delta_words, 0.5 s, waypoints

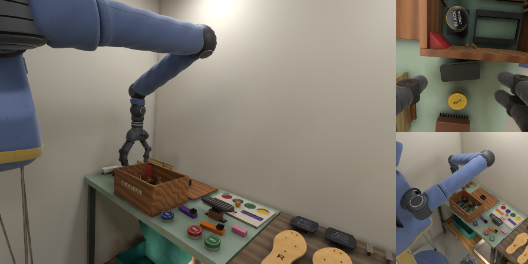R -304 294 1060, 0 100 -1, -64 -1 -77, 100, tips 0 -62 176, 15 61 178, -15 61 178. Base. Camera 421, 1 11 99, 100 -7 0

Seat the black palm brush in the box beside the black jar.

R left 3 down 76 away 6 tipaway 1 ccw 9 open 1t500500500i500500500m500500500 B500500500
